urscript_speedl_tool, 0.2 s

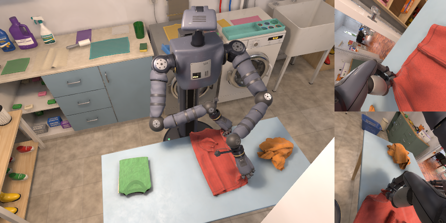R 284 1164 843, 0 100 0, 93 0 -35, 0, tips 17 46 122, 22 60 126, 4 55 125, -13 50 122, -28 52 110. L 350 1185 563, 31 95 7, -22 0 98, 0, tips 16 -51 119, 25 -58 126, 4 -51 123, -13 -51 122, -27 -52 109. Base. Camera 1237, -5 75 66, 100 6 0

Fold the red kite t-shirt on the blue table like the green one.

speedl(in_tool([-0.044, -0.062, -0.008, -0.01, 0.00, 0.07]), a=5) # right
rq_move(255) # right
set_thumb([0.000, 0.000, 0.000]) # right
set_index([0.000, 0.000, 0.000]) # right
set_middle([0.000, 0.000, 0.000]) # right
set_ring([0.000, 0.000, 0.000]) # right
set_little([0.000, 0.000, 0.000]) # right
speedl(in_tool([0.028, -0.003, -0.016, 0.02, -0.28, -0.01]), a=5) # left
rq_move(255) # left
set_thumb([0.000, 0.000, 0.000]) # left
set_index([0.000, 0.000, 0.000]) # left
set_middle([0.000, 0.000, 0.000]) # left
set_ring([0.000, 0.000, 0.000]) # left
set_little([0.000, 0.000, 0.000]) # left
set_base([0.000, 0.000, 0.00])
